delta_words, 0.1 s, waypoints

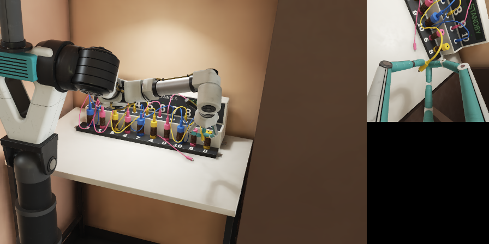R 129 695 1375, 3 76 65, 90 -30 31, 5, tips 0 -14 197, 4 5 196, -4 5 197. Base. Camera 864, 3 43 90, 100 -8 0

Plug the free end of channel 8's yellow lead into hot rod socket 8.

R right 31 up 15 away 112 tipaway 32 cw 20 tipleft 9 open 28t500526490i472482484m529480482
